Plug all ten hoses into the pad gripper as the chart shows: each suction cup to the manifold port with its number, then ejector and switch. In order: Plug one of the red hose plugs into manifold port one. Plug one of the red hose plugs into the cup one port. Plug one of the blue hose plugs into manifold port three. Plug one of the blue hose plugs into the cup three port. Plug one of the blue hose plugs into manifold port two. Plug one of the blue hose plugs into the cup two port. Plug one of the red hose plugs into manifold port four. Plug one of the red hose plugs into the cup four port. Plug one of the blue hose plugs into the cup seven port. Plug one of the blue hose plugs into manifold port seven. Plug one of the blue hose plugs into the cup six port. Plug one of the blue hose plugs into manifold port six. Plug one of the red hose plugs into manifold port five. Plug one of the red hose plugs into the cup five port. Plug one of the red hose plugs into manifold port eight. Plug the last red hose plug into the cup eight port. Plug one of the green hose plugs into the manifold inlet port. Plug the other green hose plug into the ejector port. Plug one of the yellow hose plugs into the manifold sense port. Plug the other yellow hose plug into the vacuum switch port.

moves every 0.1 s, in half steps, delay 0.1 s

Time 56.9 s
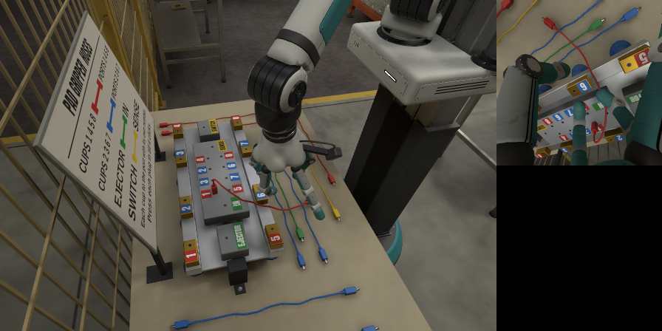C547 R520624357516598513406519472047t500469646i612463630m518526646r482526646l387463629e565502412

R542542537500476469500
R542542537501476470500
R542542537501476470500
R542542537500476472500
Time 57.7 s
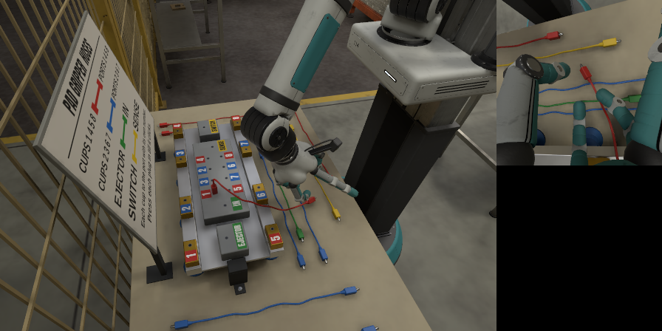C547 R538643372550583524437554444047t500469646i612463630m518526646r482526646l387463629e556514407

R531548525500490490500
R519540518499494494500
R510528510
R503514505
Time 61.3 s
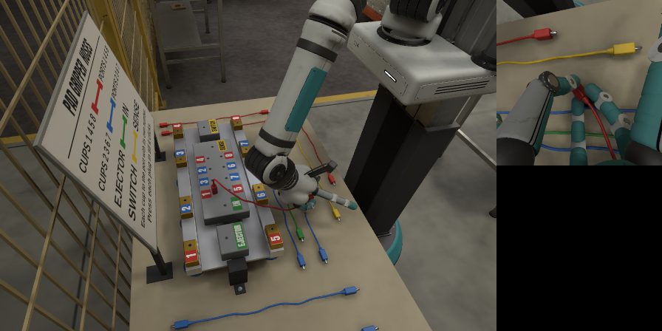C547 R543661374554579528444559442016t500489647i612463630m510510648r484518647l387463629e551530401

Rt500497500m496498501r508493500
Rt500493500m500505497r509492500
Rm501508494r511491498
Rm501510494r511492496
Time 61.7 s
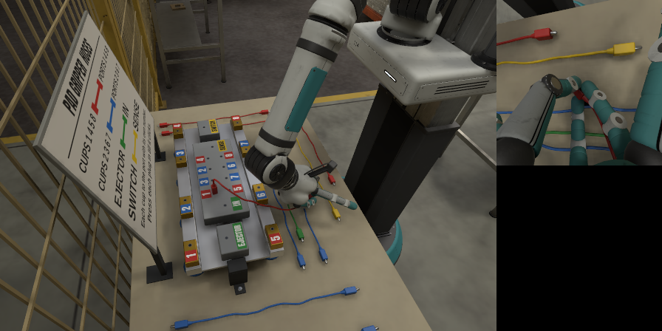C547 R543661374554579528444559442012t500489647i612463630m509506650r486516649l387463629e551530401

Rr511492495
Rm497506498
Rm494503499r510495495
R502496501m492501499
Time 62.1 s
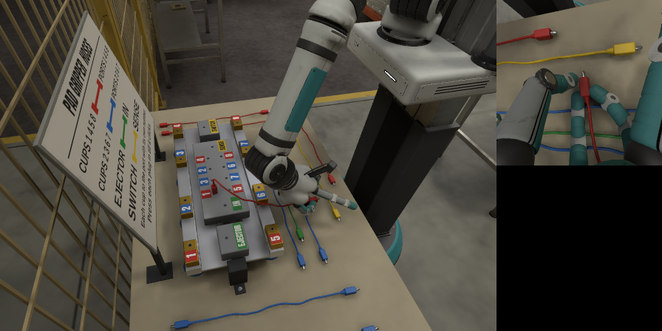C547 R543661374554579528444559442017t500485647i612463630m515515645r490510648l387463629e551530401

Rm490499499r508499496
R502492501m489497499
R500488503m488495498r507502497
R500476503m488493497r507503498
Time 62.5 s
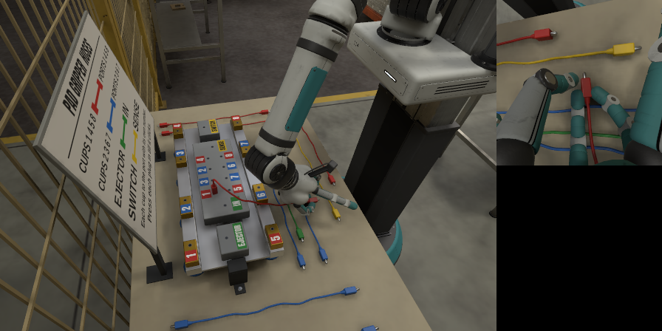C547 R543661374554579528444559442016t500485647i612463630m514519647r492507645l387463629e551529401

R500464503m487491496r507504499
R502452501m487490495r507505500
R503450503m487489494r508506500
R503466503m487488492r508506499
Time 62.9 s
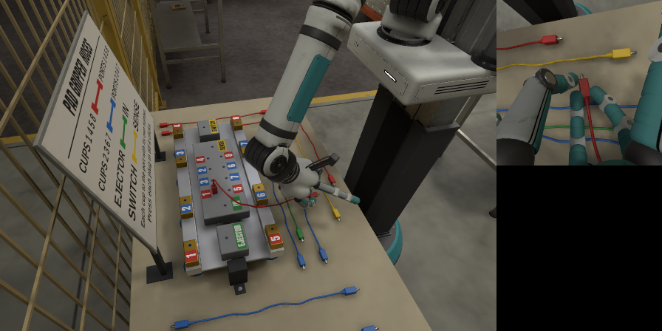C547 R543654374554579528444559442016t500485647i612463630m512518649r490507645l387463629e553524403

R500486503m487488492r509506499
Rm486488491r510506499
Rm486489491r512505499
Rm485490491r513505498
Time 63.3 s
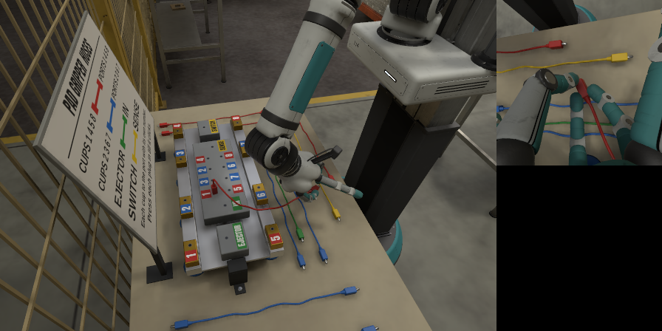C547 R543650374554579528444559442016t500485647i612463630m511514649r488511647l387463629e554521404

Rm485491491r514504497
Rm484493491r515502496
Rr516499495
Rm493502498r510494495
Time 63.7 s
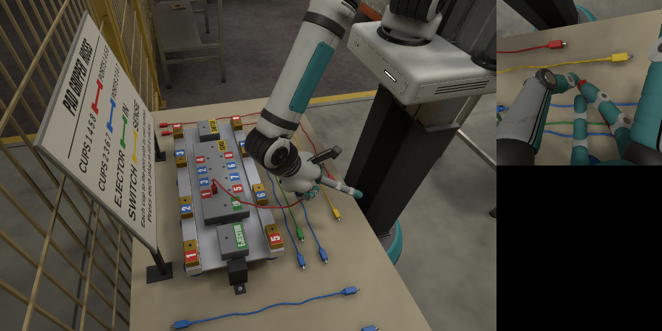C547 R543650374554579528444559442011t500485647i612463630m504503642r492519649l387463629e554521404

Rm507507506r500497500
Rm510509508r496497501
Rm510509507
Rm507507505r497496499
